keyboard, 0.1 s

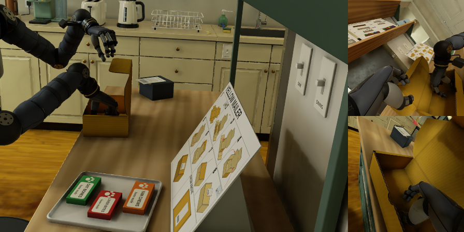R -222 547 1341, -2 100 -1, 77 2 64, 30, tips 15 24 125, 24 70 125, 7 69 125, -10 40 66, -21 39 59. L -234 336 1487, 35 86 -37, -58 52 63, 32, tips 15 -24 125, 24 -69 126, 6 -71 126, -10 -40 66, -21 -39 60. Base. Camera 1425, 2 35 94, 100 -5 0

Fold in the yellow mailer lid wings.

R> z5 index -1 -1 0 L> d1 f5 w20 k1 e4 x1
